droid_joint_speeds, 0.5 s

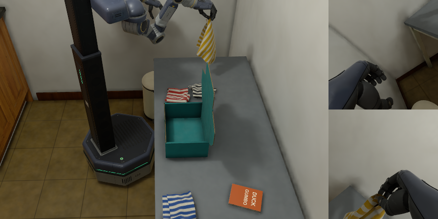R joints -32 55 34 120 -39 -97 -17, 513 -252 1156, 34 -12 -93, 87 -33 37, 0, tips 16 44 122, 21 58 125, 4 58 124, -13 55 122, -28 57 109. L joints 71 96 -117 106 79 -18 12, 488 252 942, 12 -7 -99, -86 49 -14, 43, tips 15 -18 124, 21 -76 125, 4 -76 125, -12 -76 122, -27 -78 109. Torso joints 610. Base. Camera -577 -1520 2044, 39 61 -69, 84 -54 0

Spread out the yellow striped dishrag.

[-0.24, -0.09, -0.23, 0.30, -0.51, -0.19, 0.16, 0.99, 0.000, 0.000, 0.000, 0.000, 0.000, 0.000, 0.000, 0.000, 0.000, 0.000, 0.000, 0.000, 0.000, 0.000, 0.000, 0.00, 0.00, 0.00, 0.00, 0.00, 0.00, 0.00, 0.56, 0.000, 0.000, 0.000, 0.000, 0.000, 0.000, 0.000, 0.000, 0.000, 0.000, 0.000, 0.000, 0.000, 0.000, 0.000, 0.001, 0.000, 0.000, 0.000]
